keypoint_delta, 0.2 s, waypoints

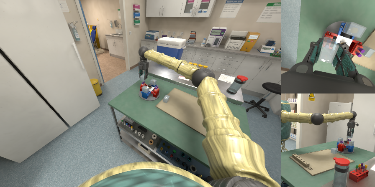R 28 462 817, 1 100 0, 83 -1 -56, 39. Base. Head -12 40. Camera 649, 0 64 77, 100 0 0

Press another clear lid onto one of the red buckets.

R499504501510499491484500507 B500500500 E500500
